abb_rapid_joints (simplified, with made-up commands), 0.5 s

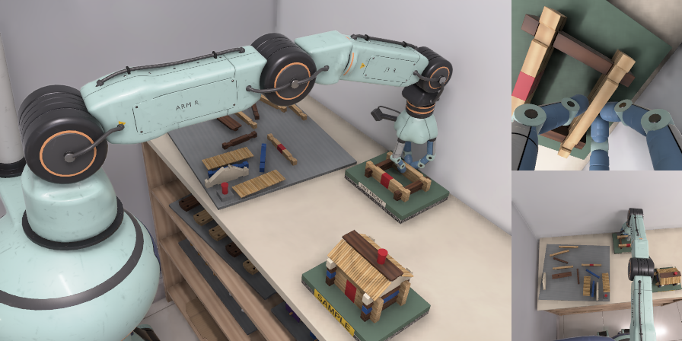R joints 9 74 29 2 69 -9, 703 -113 56, 5 1 -100, 100 -2 5, 11, tips 0 -18 147, 7 9 145, -8 8 144. Torso joints 306. Base. Camera -150 -731 828, 44 65 -63, 83 -56 0
MoveAbsJ [9.2,74.4,28.7,1.9,68.7,-8.6], v10, fine, tool0;
g_MoveTo 10.9;
Set_thumb [0.0,-17.9,147.4];
Set_index [6.8,8.5,144.5];
Set_middle [-7.9,8.5,144.4];
Set_torso [305.8];
Set_base [0.0,0.0,0.0];

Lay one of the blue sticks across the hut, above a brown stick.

MoveAbsJ [9.2,74.8,28.0,1.9,69.0,-8.6], v10, fine, tool0;
g_MoveTo 21.1;
Set_thumb [0.0,-20.1,146.4];
Set_index [15.8,9.7,146.0];
Set_middle [-15.3,9.6,145.8];
